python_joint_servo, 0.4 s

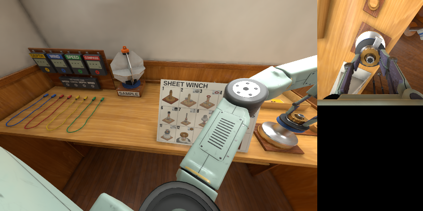R joints 8 109 81 52 80 109 -19, 742 -367 1017, 0 0 -100, -69 -72 0, 50. Torso joints 603. Base. Camera 231 36 1339, 67 31 -67, 42 -91 0
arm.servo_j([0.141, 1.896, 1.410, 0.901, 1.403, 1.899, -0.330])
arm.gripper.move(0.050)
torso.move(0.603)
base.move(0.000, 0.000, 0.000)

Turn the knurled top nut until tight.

arm.servo_j([0.144, 1.882, 1.384, 0.899, 1.424, 1.905, 0.532])
arm.gripper.move(0.038)
